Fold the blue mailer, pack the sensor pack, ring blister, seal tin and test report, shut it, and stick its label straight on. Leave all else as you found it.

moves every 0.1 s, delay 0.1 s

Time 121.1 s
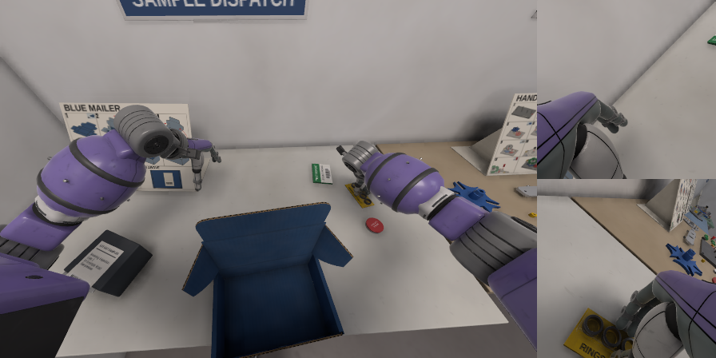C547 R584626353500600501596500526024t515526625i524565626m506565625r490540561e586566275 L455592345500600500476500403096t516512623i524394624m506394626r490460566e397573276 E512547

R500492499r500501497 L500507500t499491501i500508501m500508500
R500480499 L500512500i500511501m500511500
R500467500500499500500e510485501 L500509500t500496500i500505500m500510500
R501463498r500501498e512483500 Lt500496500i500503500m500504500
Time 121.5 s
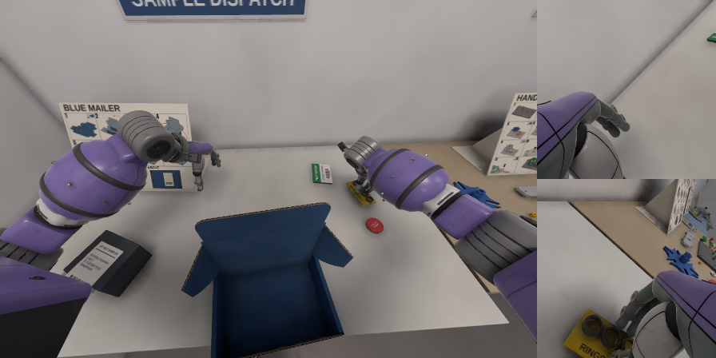C547 R584621352500600501596500526024t515526625i524565626m507565625r490541557e587564275 L455595345500600500476500403084t515503624i524405626m506403626r490460566e397574275 E512547

R503465494500496500500e516485495 Lt500496501
R506473488499493500500 Lt501484501i499508501m500506500r500499498
R510481481499488500500 Lt500499500i500500499m500500499r500500499
R513486475500485500500 Lt500491500i500504500m500505499r500500499
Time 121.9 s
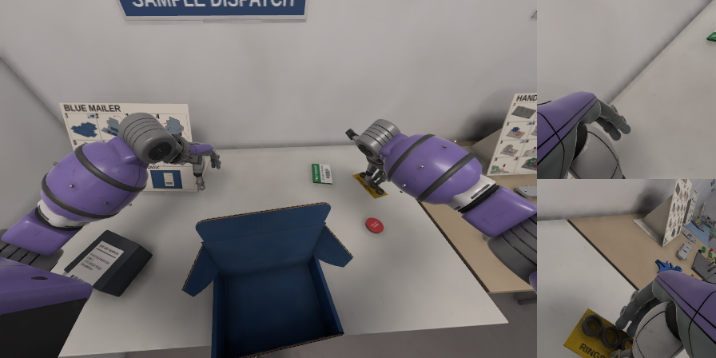C547 R586608349500600500594500534024t515526625i524565626m507565625r490542556e594559273 L455596345500600500476500403069t515493626i523409626m506409626r490459565e397574274 E512547

R516489470500482500500 Lt500506499i500498499m500498500r500500501
R516490469499482500500 Lr500500501
R516490469499481500500
R516489469500481500500
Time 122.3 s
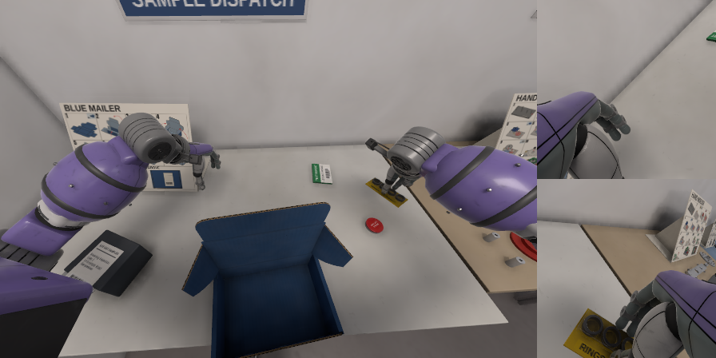C547 R592603337501600500583499556024t515526625i524565626m507565625r490542556e607556259 L455596345500600500476500403074t515497625i523408625m506408625r490460566e397574274 E512547

R515489469500481501500
R516489469499482501500
R517490469499481500500
R516489470500481500500
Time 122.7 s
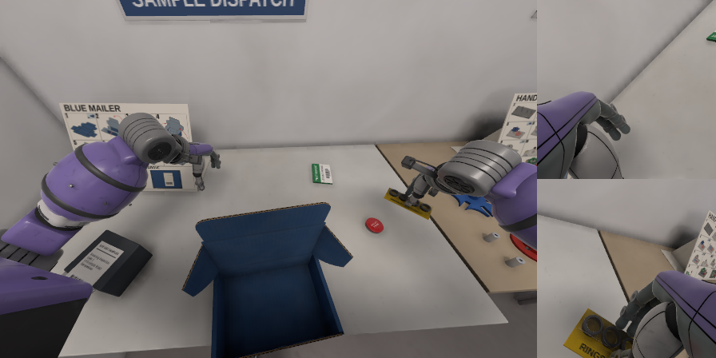C547 R599598324500600500564500577024t515526625i524565626m507565625r490542556e618549240 L455596345500600500476500403076t515498625i523408625m506407625r490460566e397574274 E512547

R516489469500481501500
R516489469500482501500
R514491472500483500500
R512492477500486500500
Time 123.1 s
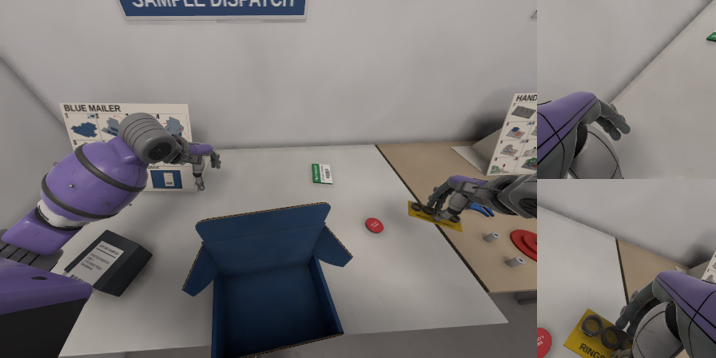C547 R605594311500600500542499591024t515526625i524565626m507565625r490542556e623539221 L455596345500600500476500403076t515498625i523408625m506407625r490460566e397574274 E512547

R508495486499492501500
R503498495499497501500
hold
hold
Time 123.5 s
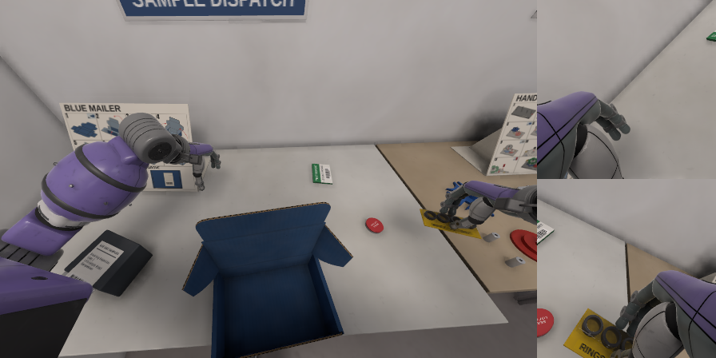C547 R607592306500600500531500595024t515526625i524565626m507565625r490542556e623534211 L455596345500600500476500403076t515498625i523408625m506407625r490460566e397574274 E512547

hold
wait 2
L500499500
hold
hold
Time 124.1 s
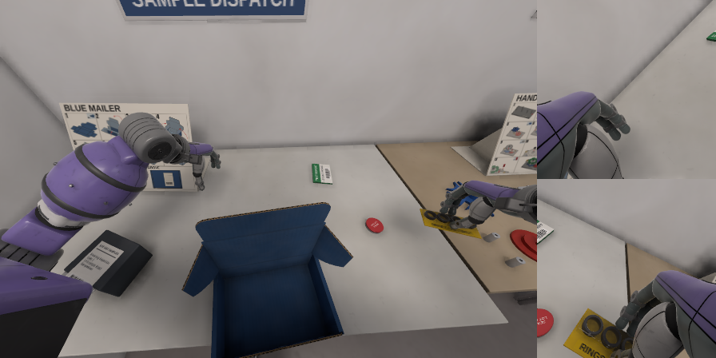C547 R607592306500600500532500595024t515526625i524565626m507565625r490542556e623534212 L455595345500600500476500403076t515498625i523408625m506407625r490460566e397574274 E512547

hold
B499500503
B498499510
B497497522
B497496534
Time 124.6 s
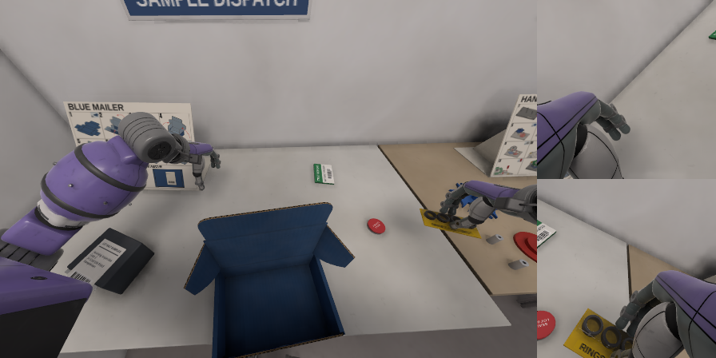C547 R607592306500600500532500595024t515526625i524565626m507565625r490542556e623534211 L455595345500600500476500403076t515498625i523408625m506407625r490460566e397574275 E512547

Rt501516496r500501500 B496495545
B494494556
B493492564
R500500499 B492491571
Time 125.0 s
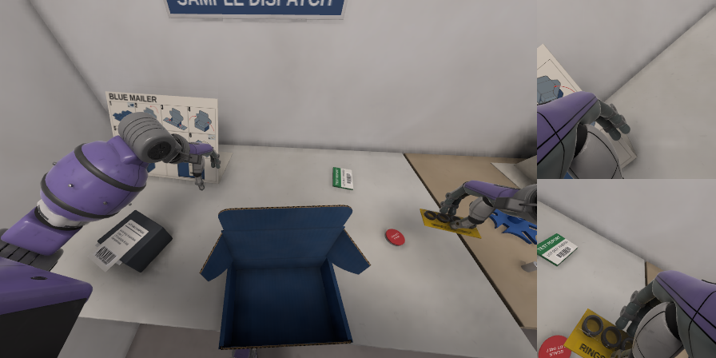C547 R607592306500600500532500595024t515526625i524565626m507565625r490543556e623534209 L455595345500600500476500403076t515498625i523408625m506407625r490460566e398574277 E512547

B492491578
B492491579
B492490583
B491490581
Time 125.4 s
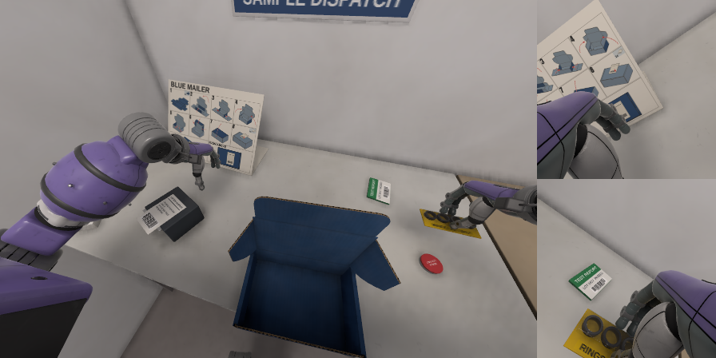C547 R607592306500600500532500595024t515526625i524565626m507565625r490543556e623534208 L455595345500600500476500403076t515498625i523408625m506407625r490460566e398574278 E512547

B491490580
B492491576
B493492569
B494493563
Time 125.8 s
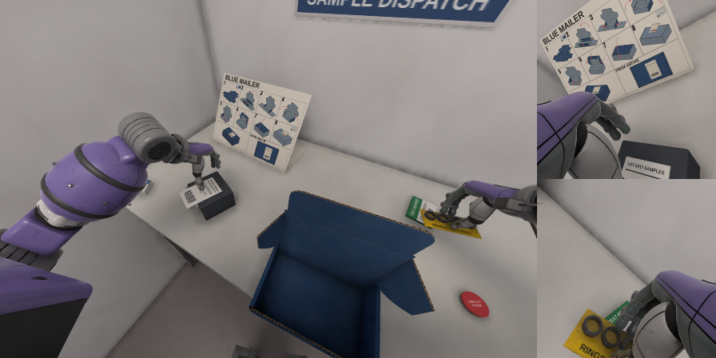C547 R607592306500600500532500595024t515526625i524565626m507565625r490543556e623534209 L455595345500600500476500403076t515498625i523408625m506407625r490460566e398574278 E512547

B494494555
B495495545
R500500500501500500500 B496496534
B498497522
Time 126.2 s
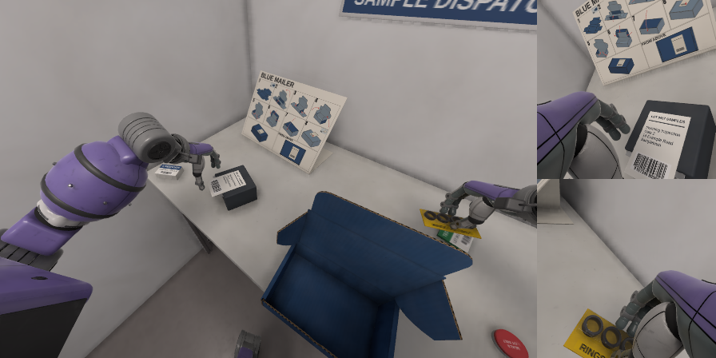C547 R607592306500600500532500595024t515526625i524565626m507565625r490543556e623534210 L455595345500600500476500403076t515498625i523408625m506407625r490460566e397574276 E512547

B499499510
hold
hold
hold
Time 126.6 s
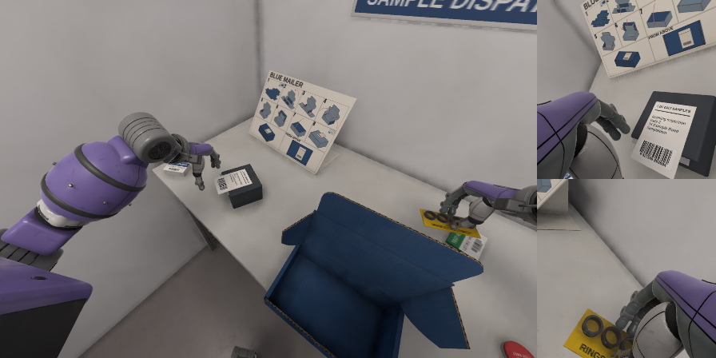C547 R607592306500600500532500595024t515526625i524565626m507565625r490543556e623534211 L455595345500600500476500403076t515498625i523408625m506407625r490460566e397574274 E512547

hold
L491503506
L480506514500499500500
L468509521
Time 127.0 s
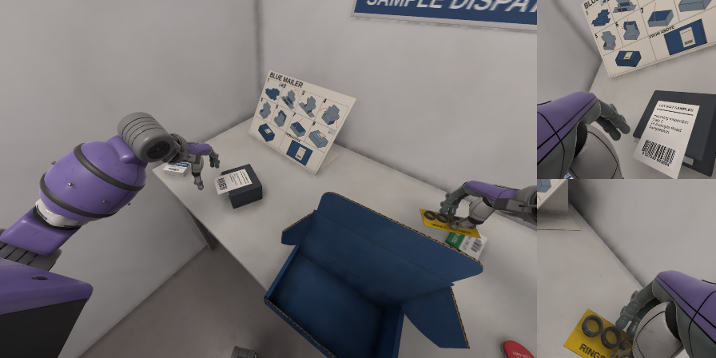C547 R607592306500600501532500595024t515526625i524565626m507565625r490543556e623533211 L453596347500600500476500403076t515498625i523408625m506407625r490460566e396574274 E512547

L462511525500498500500
L459512527
L458512528
L459512528501498500500
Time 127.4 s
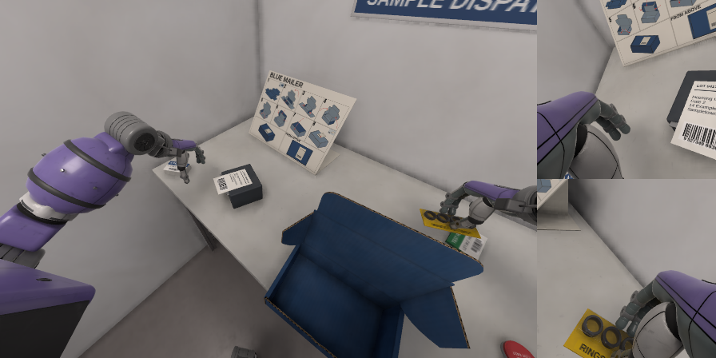C547 R607592306500600501532500595024t515526625i524565626m507565625r490543556e623533211 L437601357500600499478499403076t515498625i523408625m506407625r490460566e393571272 E512547

L459512527
L459512527501498500500
L459512527
L459512528500498501500
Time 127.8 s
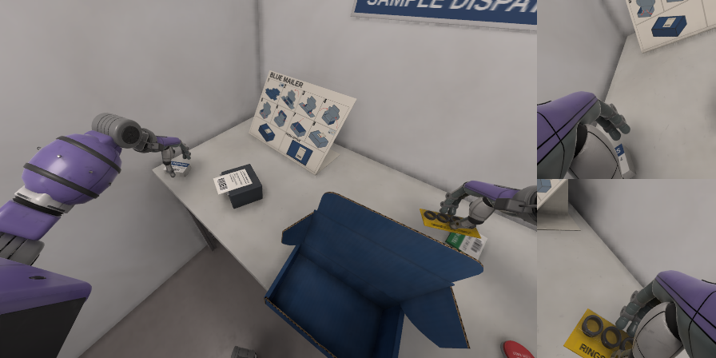C547 R607592306500600501532500595024t515526625i524565626m507565625r490543556e623533211 L420606369501600500480500402076t515498625i523408625m506407625r490460566e393569274 E512547

L462512527500498501500
L467511523
L475508517501499500500
L486504510
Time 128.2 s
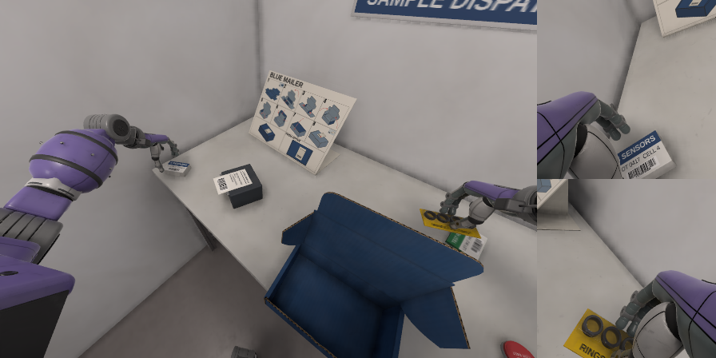C547 R607592306500600501532500595024t515526625i524565626m507565625r490543556e623533211 L405610379500600499482499402076t515498625i523408625m506407625r490460566e397568281 E512547

hold
hold
Rm499494498
L500501501
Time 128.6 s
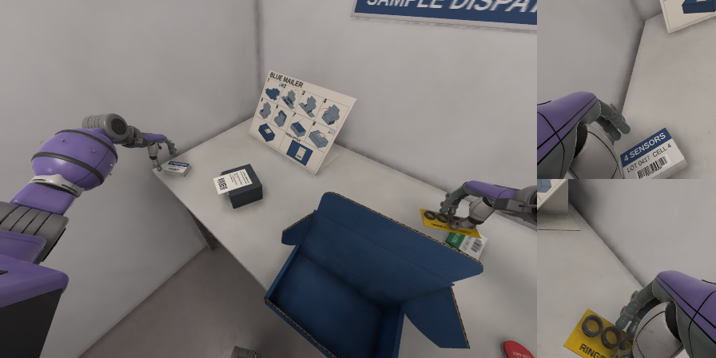C547 R607592306500600501532500595024t515526625i524565626m507565625r490543556e623533211 L403611381500600500482500402076t515498625i523408625m506407625r490460566e399568284 E512547

L505507505500501500500
L510514509500502500500
L511517510500502500500
L508516508
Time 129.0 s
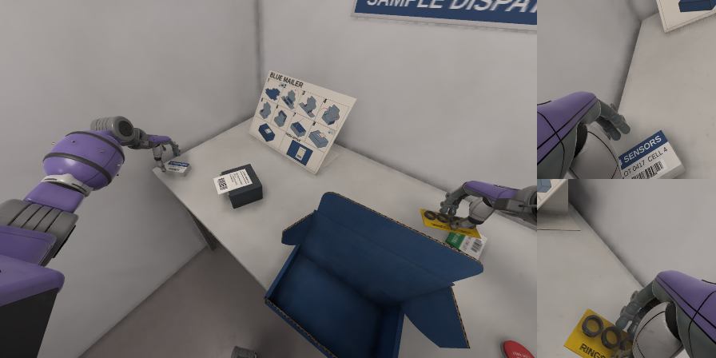C547 R607592306500600500532500595024t515526625i524565626m506565625r490543556e623534211 L406615383500600500481500402076t515498624i523408625m506407625r490460566e401569285 E512547

L504517504500501501500
L501518501
L499518500
L500517500
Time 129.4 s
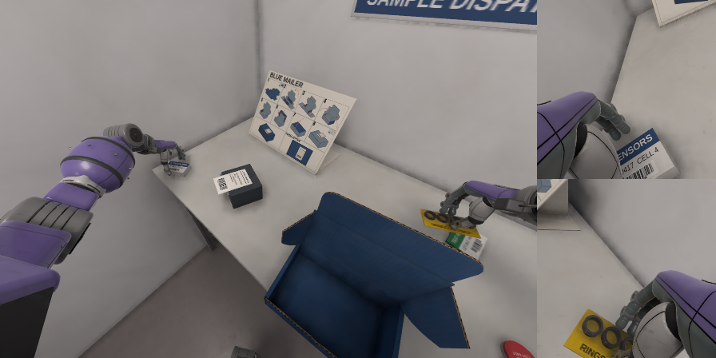C547 R607592306500600501532500595024t515526625i524565626m506565625r490543556e623534211 L407622385500600500479500402076t515498625i523408625m506407625r490460566e405570288 E512547

L500510500
L500504500
hold
Lt500498500i500504500m500503500
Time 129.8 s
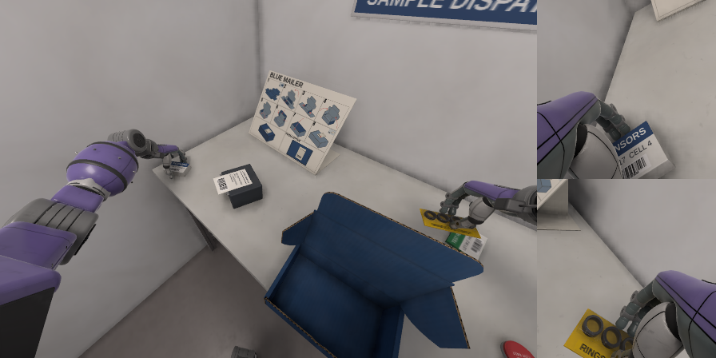C547 R607592306500600501532500595024t515526625i524565626m506565625r490543556e623533211 L407626385500600500479500402076t515498625i523408625m506407625r490460566e406572288 E512547

Lt500492500i500510500m500508500
Lt500488500i500513500m500512500
Lt500489500i500513500m500512500
Lt500490500i500505500m500512500
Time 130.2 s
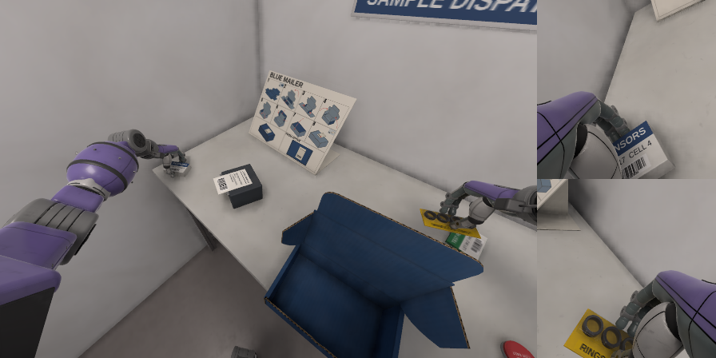C547 R607592306500600501532500595024t515526625i524565626m506565625r490543556e623533211 L407626385500600500479500402056t515489625i523419625m506417625r490460566e406572288 E512547

Lt500502500i501500500m500505500
Lt500499500i500501500m500500499
Lt500492499i500504500m500502499r500500498
Lt501485498i499507499m500505498r500500497
Lr500500497
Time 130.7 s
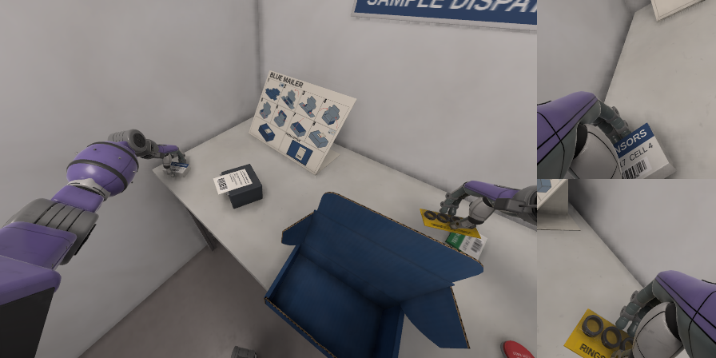C547 R607592306500600501532500595024t515526625i524565626m506565625r490543556e623533211 L407626385500600500479500402051t515488625i524422625m506421625r490460566e406572288 E512547

Lt501485498i499509499m500509498r500500497
Lr500500497
Lr500500497
Lr500500497
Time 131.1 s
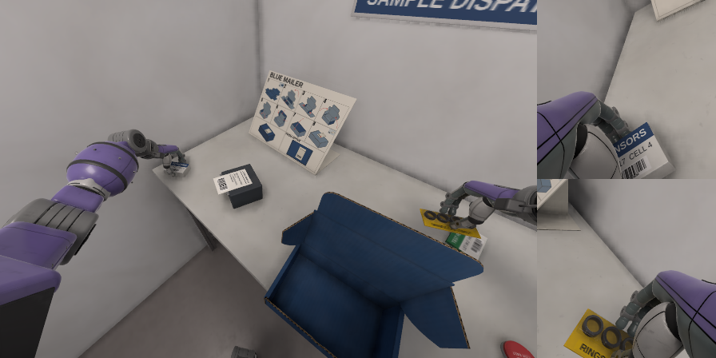C547 R607592306500600501532500595024t515526625i524565626m506565625r490543556e623533211 L407626385500600500479500402049t515486624i523423625m507422625r490460561e406572288 E512547

hold
Lm499507499r500499497
hold
hold
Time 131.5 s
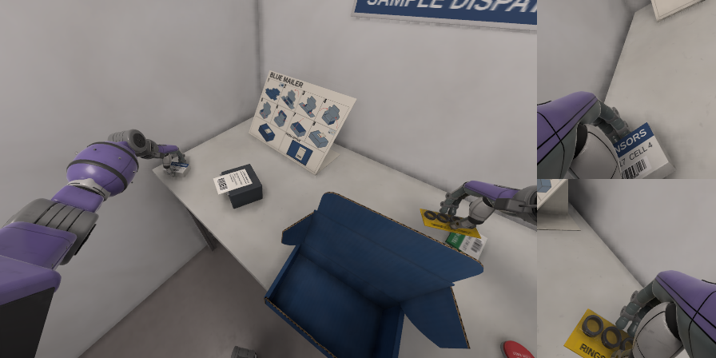C547 R607592306500600501532500595024t515526625i524565626m506565625r490543556e623533211 L407626385500600500479500402049t515487624i523423625m506423625r490459558e406572288 E512547

L500499501t500485498r500499499
Ri498491497m500494498
hold
hold
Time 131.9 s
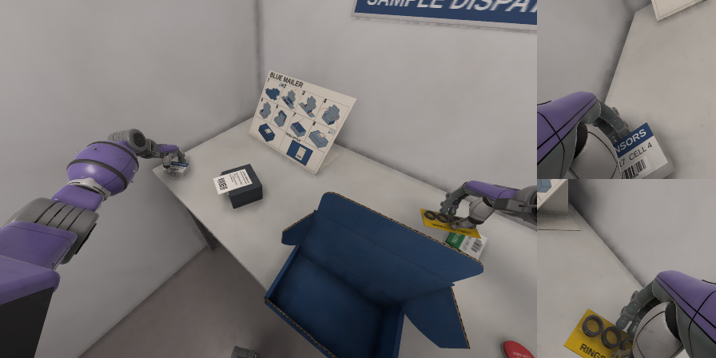C547 R607592306500600501532500595024t514526625i524565625m506565625r490543556e623533211 L407625385500600500479500402049t515486624i523423625m506422625r490458556e406572288 E512547

R500507500 L501489500
R500513500 L501477500
R500511500 L500468500
L502465499
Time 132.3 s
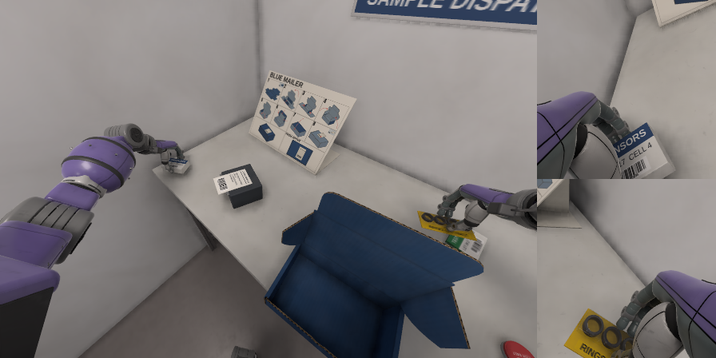C547 R607595306500600500532500595024t514526625i523565625m506565625r490543556e623534212 L407619385499600500479500402049t515486624i523423625m506422625r490458556e405571288 E512547

R500501500 L508469496500501499500
L515477492501502499500
L526485488501503499500
L535489484502504499500
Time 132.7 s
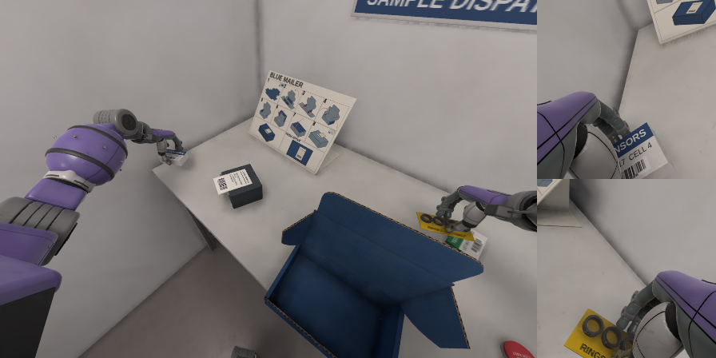C547 R607596306500600500532500595024t514526625i523565625m506565625r490543556e623534212 L412608383500600501478501403049t515486624i523423625m506422625r490458556e401568286 E512547

L543492481502506499500
L546491479502506499500
L548491479502506499500
L549491478502506498500
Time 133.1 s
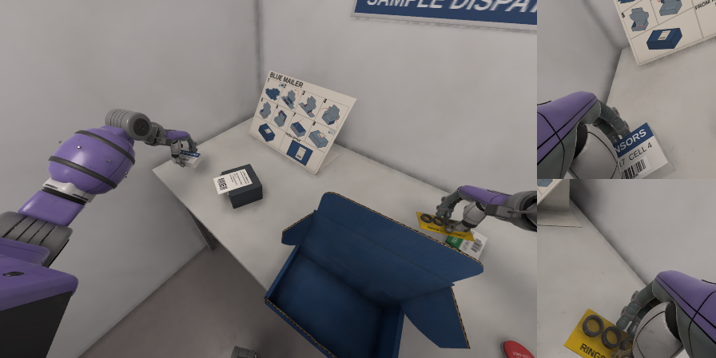C547 R607596306500600500532500595024t514526625i523565625m506565625r490543556e623534212 L430604375501600505471505405049t515486624i523423625m506422625r490458556e399571281 E512547

L549492478502506498500
L549491479503506499500
L549491478503507499500
L549491478502507499500
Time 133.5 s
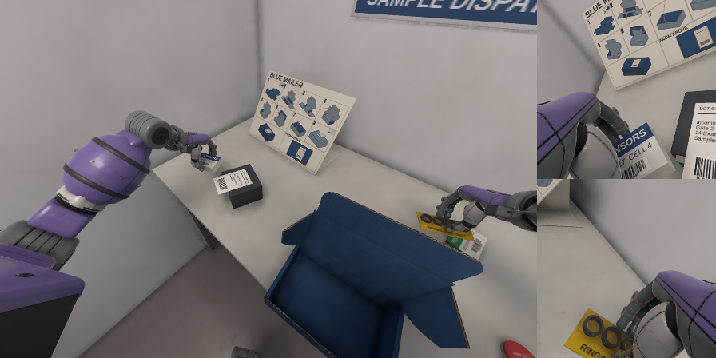C547 R607596306500600500532500595024t514526625i523565625m506565625r490543556e623534212 L450600366503600509462509408049t515486624i523423625m506422625r490458556e401575279 E512547

L548492479502506499500
L547491480502506499500
L540493482502505499500
L531494486501504499500
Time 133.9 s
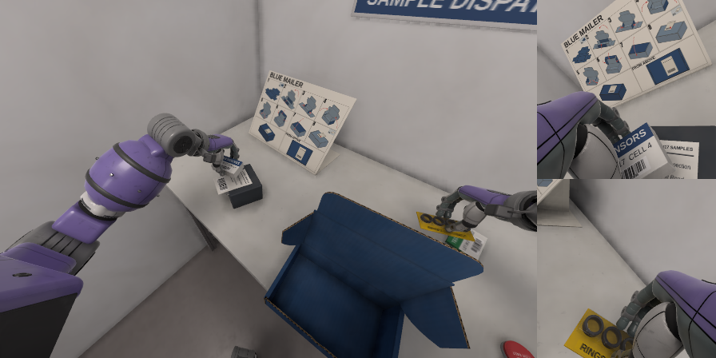C547 R607596306500600500532500595024t514526625i523565625m506565625r490543556e623534212 L470597357505599511455513412049t515486624i523423625m506422625r490458556e406579280 E512547

L517497492
L506499498500501499500
hold
hold
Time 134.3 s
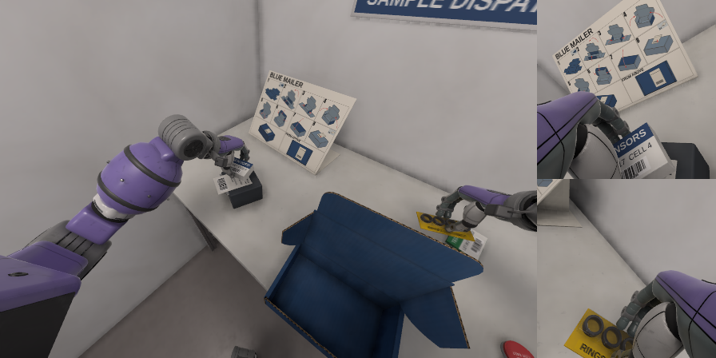C547 R607596306500600501532500595024t514526625i523565625m506565625r490543556e623534212 L476596354506599512453514413049t515486624i523423625m506422625r490458556e409581282 E512547

hold
hold
hold
R500499500
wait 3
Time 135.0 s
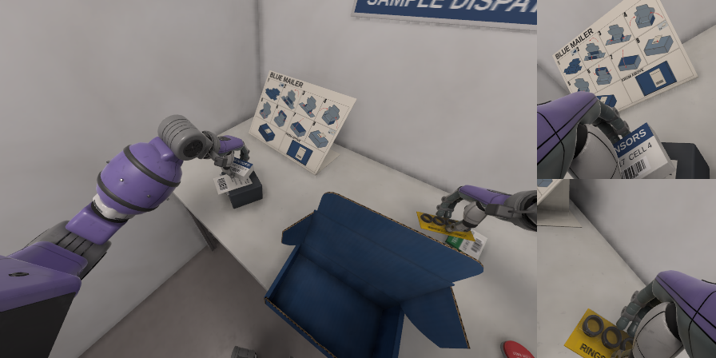C547 R607596306500600501532500595024t514526625i523565625m506565625r490543556e623534212 L476596354507599512453514413049t515486624i523423625m506422625r490458556e409581282 E512547

B498500499
B490499496
L500499499 B478499491
B467498486
L500497496501500500500 B456497482
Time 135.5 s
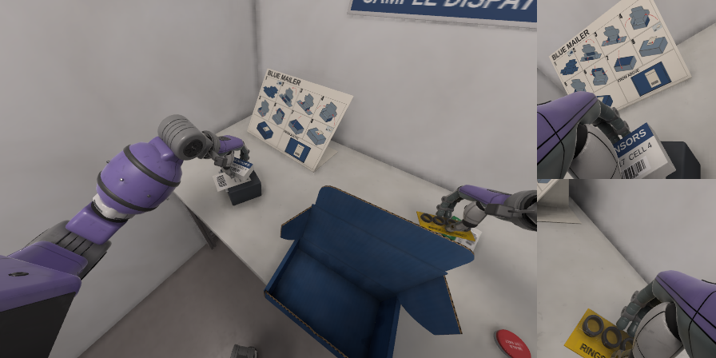C548 R607596306500600500532500595024t514526625i523565625m506565625r490543556e623534213 L476596354507599512453513413049t515486624i523423625m506422625r490458556e409581282 E512547

B447497478
Rt501516495i499492498 B440497476
B433497473
B432496472
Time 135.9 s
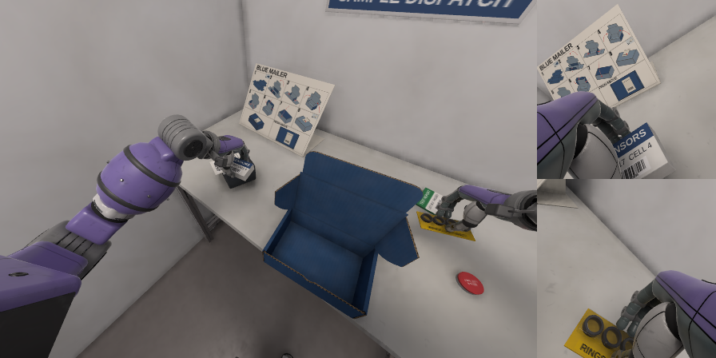C547 R607596306500600500532500595024t514526624i523565625m506565625r490543556e623534216 L476596354507599512453514413049t515486624i523423625m506422625r490458556e409581284 E512547

B430497471
B432497472
B435497473
B439497475
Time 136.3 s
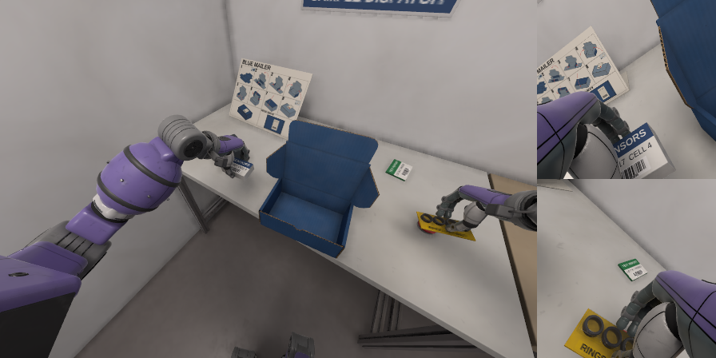C547 R607596307500600501532499595024t514526624i523565625m506565625r490543556e623534217 L476596354507599512453514413049t515486624i523423625m506422625r490458556e409581285 E512547

B444497477
B453497481
B464497485
B474498489
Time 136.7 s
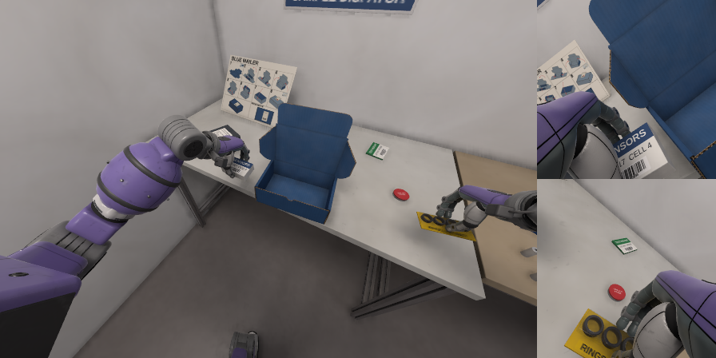C547 R607595307500600501532499595024t514526624i523565625m506565625r490543556e623534216 L476595354507599513453514413049t515486624i523423625m506422625r490458556e409581284 E512547

B486499494
hold
hold
L500501502
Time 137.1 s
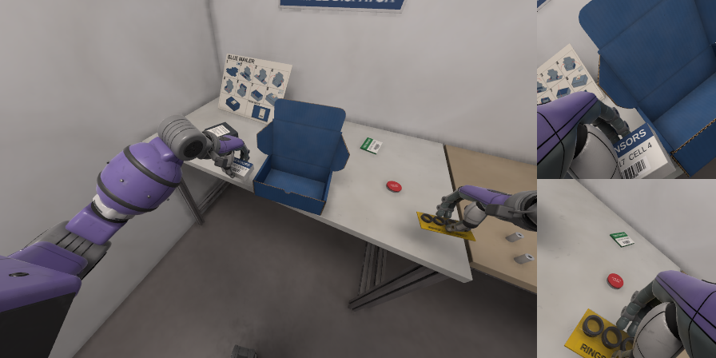C547 R607596306500600501532499595024t514526624i523565625m506565625r490543556e623534212 L476596354507599513453514413049t515486624i523423625m506422625r490458556e410581282 E512547

hold
hold
hold
hold
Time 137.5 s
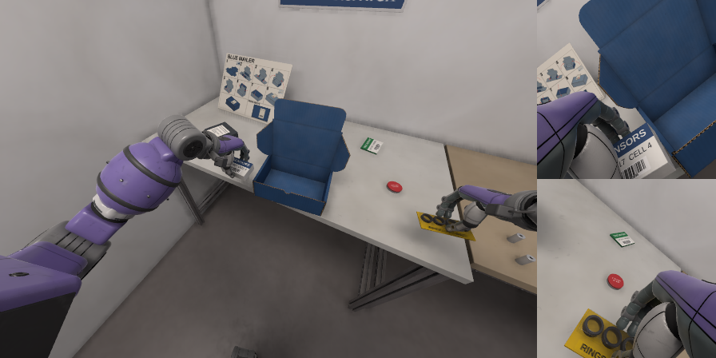C547 R607596306500600501532500595024t514526624i523565625m506565625r490543556e623534212 L476596354507599512453514413049t515486624i523423625m506422625r490458556e409581282 E512547

hold
R488500504501499500500
R475500507502499499500
R461500512502498499500
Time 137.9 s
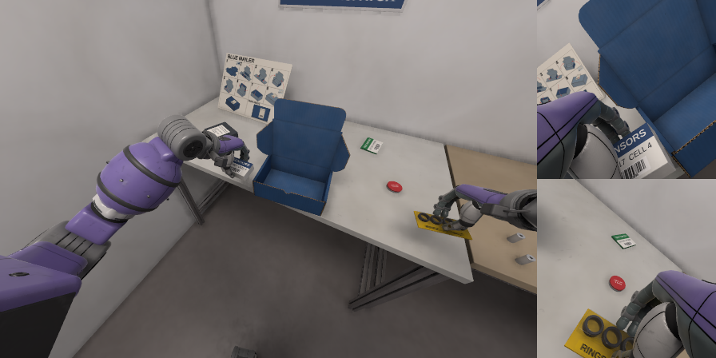C547 R604596308500600501531499595024t514526624i523565625m506565625r490543556e623535213 L476596354507599512453514413049t515486624i523423625m506422625r490458556e409581282 E512547

R453500515503498499500
R449500516503497499500
R450500515503497499500
R449500516504497499500
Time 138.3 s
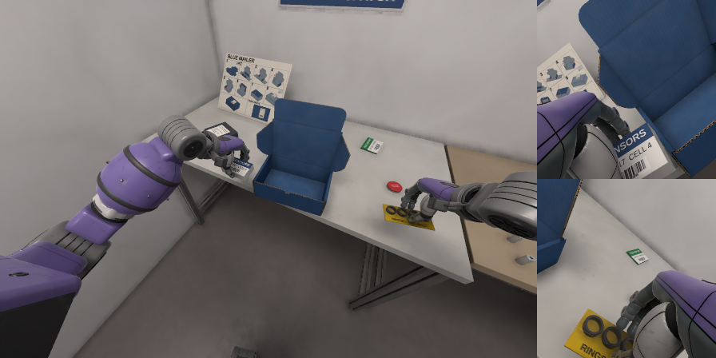C547 R585596314502600505528494596024t514526624i523565625m506565625r490543556e622543223 L476596354507599512453514413049t515486624i523423625m506422625r490458556e409581282 E512547

R448501516504497499500e486524541
R449501516503497499500e483522542
R451500515503497499500e479521542
R458501512503498499500e480519535
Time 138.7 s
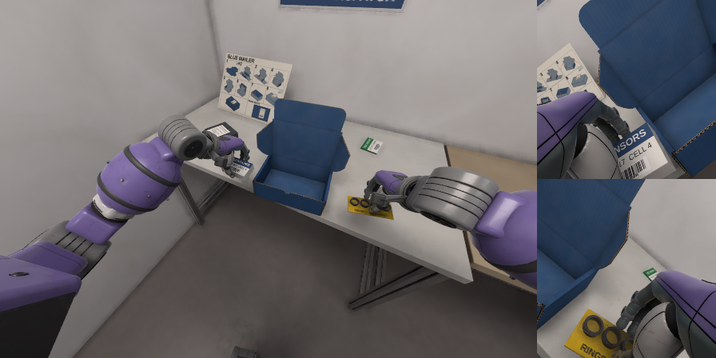C547 R564596321503599511524489597024t514526624i523565625m506565625r490543556e617553240 L476596354507599512453514413049t515486624i523423625m506422625r490458556e409581282 E512547

R468500510503498500500
R482499506
R494500502
hold
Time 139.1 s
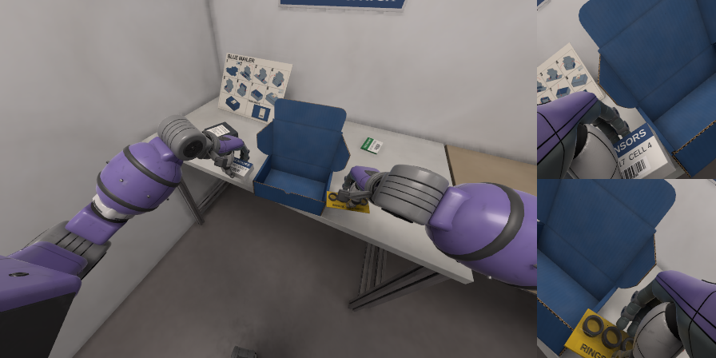C547 R553596324503599514522486597024t514526624i523565625m506565625r490543556e610559252 L476596354507599512453514413049t515486624i523423625m506422625r490458556e409581282 E512547

hold
L511501503499499500500
L525503506497497501500
L539504509495496502500
L547505511495495503500
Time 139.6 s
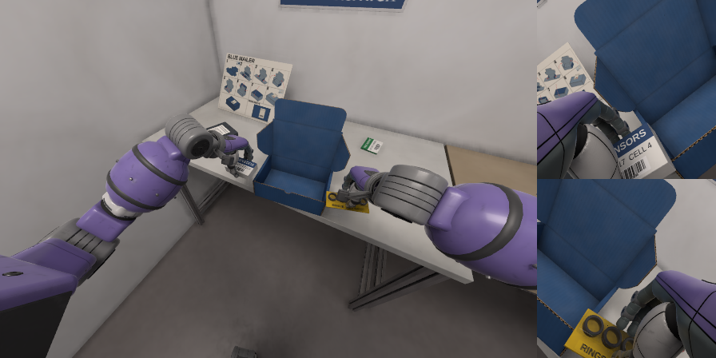C547 R553596324503599514521486597024t514526624i523565625m506565625r490543556e610559252 L481596355506599511454512412049t515486624i523423625m506422625r490458556e414582285 E512547

L550505512495495503500
L547505512495495503500
L537507510496496502500
L528510508497497501500
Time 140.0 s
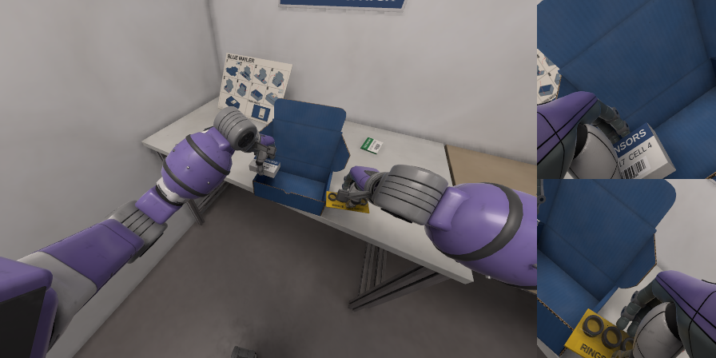C547 R553596324503599514521486597024t514526624i523565625m506565625r490543556e610559252 L500599359501600503460503408049t515486624i523423625m506422625r490458556e434582295 E512547

Rt502516496m500493497 L517517507499498501500
L510526507
L504534506
L502538504500500499500
